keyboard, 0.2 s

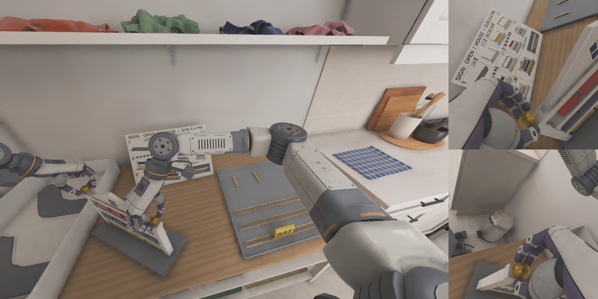R -200 409 232, 0 100 0, -59 0 -81, 22, tips 11 27 123, 25 64 124, 6 66 124, -10 43 56, -22 42 51. L -485 406 348, 0 100 1, -59 1 -81, 21, tips 22 -29 124, 23 -68 125, 5 -62 124, -10 -43 56, -22 -42 51. Base. Head -22 35. Camera 645, 0 57 82, 100 0 0

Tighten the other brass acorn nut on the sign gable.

L> z2 index 0 2 0
